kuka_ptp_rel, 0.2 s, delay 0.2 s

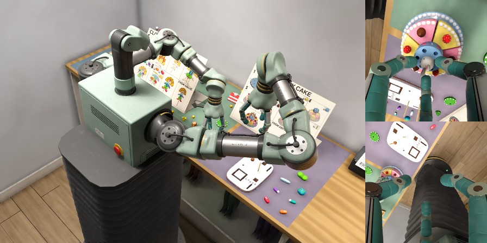R joints 131 67 -98 124 -109 134 7, 331 -330 1171, 0 0 -100, -100 -5 0, 53, tips 0 -35 147, 30 17 147, -30 18 146. L joints 93 3 -112 90 -100 73 117, 434 -71 877, -11 -11 -99, 57 81 -15, 32, tips 0 24 146, 21 -12 147, -20 -12 146. Torso joints 386. Base. Camera -528 -752 2018, 54 49 -68, 70 -72 4

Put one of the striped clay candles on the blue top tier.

R: PTP_REL {A1 -0.04, A2 -0.12, A3 0.05, A4 -0.01, A5 0.05, A6 -0.04, A7 0.13}
R: GRIP(53.1)
L: PTP_REL {A1 1.73, A2 7.22, A3 -1.48, A4 8.22, A5 -2.24, A6 -0.58, A7 3.58}
L: GRIP(32.5)
